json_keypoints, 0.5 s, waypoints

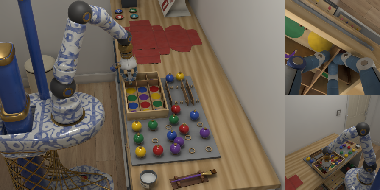R 372 205 58, 8 -6 -99, -1 100 -6, 5, tips 0 -13 147, 6 6 145, -9 6 147. Base. Camera 254 -1313 1191, 9 77 -63, 99 -12 0
{"arm": {"points": [362.4, 211.6, 177.2, 372.6, 192.2, 58.6, 372.2, 217.4, 57.1], "thumb": [0.0, -12.8, 146.9], "index": [5.6, 5.8, 144.6], "middle": [-9.1, 6.3, 147.3]}, "base": [0.0, 0.0, 0.000]}

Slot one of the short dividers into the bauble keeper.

{"arm": {"points": [363.2, 211.6, 188.9, 373.5, 179.1, 71.0, 372.9, 230.4, 68.0], "thumb": [0.0, -22.7, 146.3], "index": [26.3, 14.5, 146.3], "middle": [-19.5, 11.6, 146.3]}, "base": [-0.1, -0.1, 0.000]}
